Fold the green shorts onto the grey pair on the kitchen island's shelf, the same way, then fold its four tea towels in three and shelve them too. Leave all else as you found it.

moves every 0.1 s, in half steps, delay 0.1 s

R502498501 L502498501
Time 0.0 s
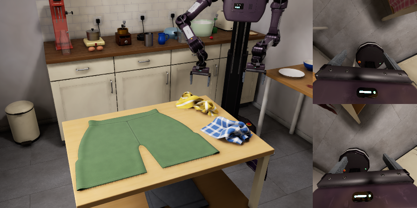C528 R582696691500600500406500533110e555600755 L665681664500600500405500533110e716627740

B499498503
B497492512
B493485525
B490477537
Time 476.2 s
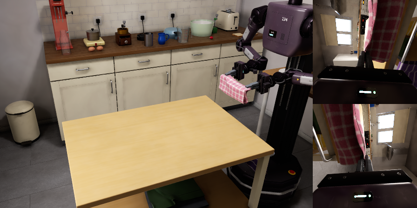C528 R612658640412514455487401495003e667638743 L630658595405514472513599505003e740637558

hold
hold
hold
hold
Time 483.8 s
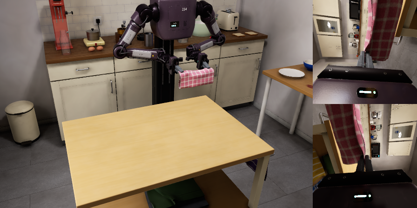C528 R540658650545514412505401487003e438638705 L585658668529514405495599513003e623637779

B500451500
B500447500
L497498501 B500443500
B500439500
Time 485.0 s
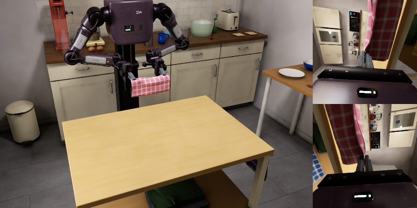C528 R466658619545514412505401486003e362638674 L511658638529514405495599513003e547637749

B500440500
B499443500
B499446500
B500451500
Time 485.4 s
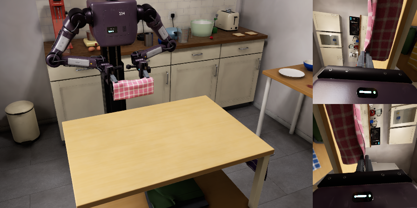C528 R439658609545514412505401487003e338638664 L484658627529514405495599513003e523637739

B500456500
B500461500
B500466500
B500473500
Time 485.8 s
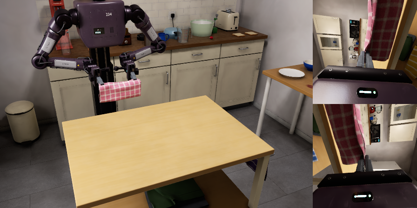C528 R425658603545514412505401486003e322638658 L470658621529514405495599513003e507637732

B500479500
B500486500
B500492500
hold
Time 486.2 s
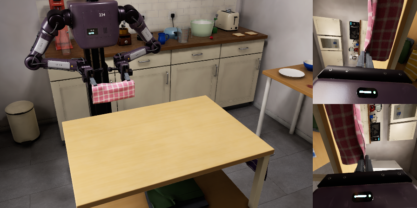C528 R419658601545514412505401486003e316638655 L464658619529514405495599513003e501637730

hold
hold
hold
hold
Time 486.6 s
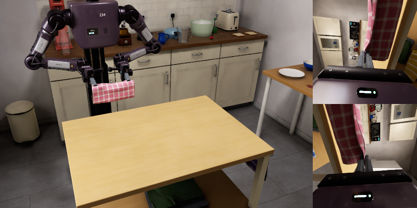C528 R419658601545514412505401487003e316638655 L464658619529514405495599513003e501637730

hold
hold
R499500502 L499502502
R499506502e500508500 L499506502e500508500
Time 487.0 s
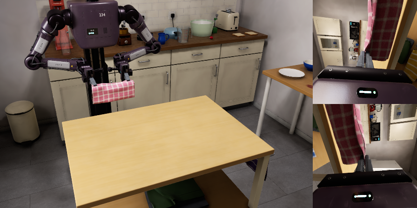C528 R419658601545514412505401486003e316638655 L464658619529514405495599513003e500637730

R499514502e500516500 L499512502e500516500
R499520502e500522500 L499518502e500522500
R499524502e500528500 L499526502e500526500
R499532502e500534500 L499532502e500534500
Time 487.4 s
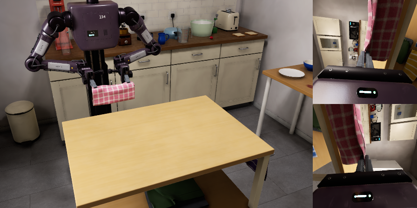C528 R419663601545514412505401486003e316643655 L464663619529514405495599513003e500642730

R499538502e500540500 L499538502e500538500
R499542502e500542500 L499542502e500540500
R499548502e502542501 L499548502e500542500
R499548502e502542501 L499548502e498542499
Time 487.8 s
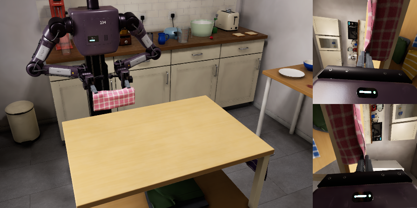C528 R419672601545514412505401487003e316652655 L464673619529514405495599513003e500651730

R499544502e500542500 L499544502e500540500
R499540502e500540500 L499540502e500540500
R499538502e500540500 L499538502e500540500
R499538502e500540500 L499538502e500540500
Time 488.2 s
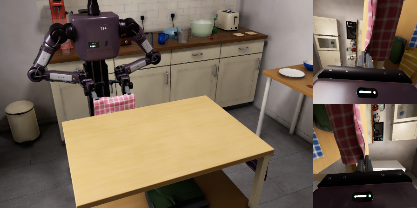C528 R419683601545514412505401487003e316661655 L464683619529514405495599513003e500660730

R499538502e500540500 L499540502e500540500
R499538502e500540500 L499538502e500540500
R499538502e500540500 L499538502e500540500
R499538502e501540498 L499538502e500540500
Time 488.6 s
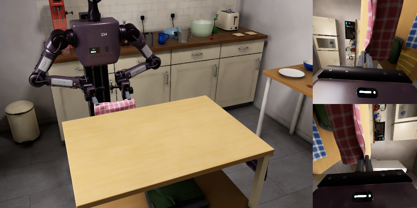C528 R419691601545514412505401487003e316670655 L464691619529514405495599513003e500669730

R499540502e501540498 L499540502e500540500
R500540500e500540500 L499538502e500540500
R500538500e500540500 L500538500e500540500
R499536502e500540500 L500536500e500540500
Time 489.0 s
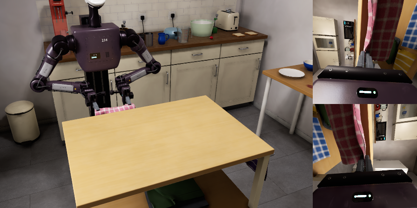C528 R419701601545514412505401487003e316679655 L464701619529514405495599513003e500677730

R499540502e500540500 L499540502e500540500
R499540502e500540500 L499540502e500540500
R499538502e500540500 L499538502e500540500
R499538502e500540500 L499538502e500540500
